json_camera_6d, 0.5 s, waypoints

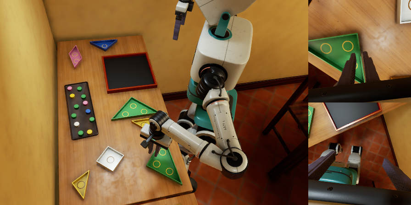R 127 -374 1296, -8 61 78, 31 -73 61, 128. L -2 226 1153, -8 61 79, -88 -41 23, 20. Base. Camera 1096, 8 -61 -79
{"right": {"position": [0.127, -0.374, 1.296], "rotation": [-0.948, -0.290, 0.128, 0.307, -0.734, 0.606], "gripper": 0.128}, "left": {"position": [-0.002, 0.226, 1.153], "rotation": [-0.461, 0.677, -0.574, -0.884, -0.410, 0.226], "gripper": 0.020}, "base": [0.000, 0.000, 0.000]}

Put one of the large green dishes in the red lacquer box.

{"right": {"position": [0.127, -0.374, 1.296], "rotation": [-0.948, -0.291, 0.128, 0.307, -0.734, 0.606], "gripper": 0.128}, "left": {"position": [-0.006, 0.243, 1.177], "rotation": [-0.461, 0.677, -0.574, -0.883, -0.410, 0.227], "gripper": 0.020}, "base": [0.000, 0.000, 0.000]}
